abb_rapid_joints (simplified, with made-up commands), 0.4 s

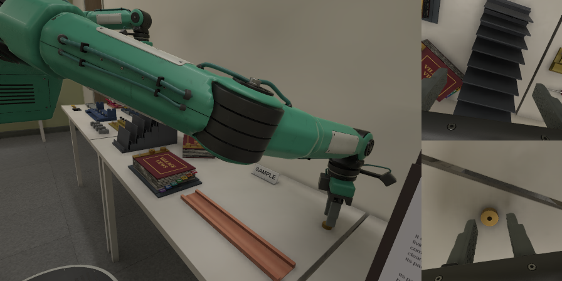R joints 53 60 -60 56 -103 78 59, 603 -660 37, 0 0 -100, -92 -38 0, 38. L joints 112 44 -99 108 106 -92 62, 543 197 363, 0 0 -100, 0 100 0, 110. Torso joints 689. Base. Camera 7 -773 395, 69 66 -31, 70 -71 6
T_ROB_R: MoveAbsJ [53.0,60.4,-59.6,55.7,-102.8,78.1,59.3], v10, fine, tool0;
T_ROB_R: g_MoveTo 37.7;
T_ROB_L: MoveAbsJ [111.6,44.4,-98.6,107.6,106.5,-91.7,62.3], v10, fine, tool0;
T_ROB_L: g_MoveTo 110.0;
Set_torso [689.0];
Set_base [0.0,0.0,0.0];

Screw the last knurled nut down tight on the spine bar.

T_ROB_R: MoveAbsJ [52.5,59.5,-59.8,54.6,-103.1,77.1,59.0], v30, fine, tool0;
T_ROB_L: MoveAbsJ [111.6,44.4,-98.6,107.6,106.5,-91.7,62.2], v10, fine, tool0;
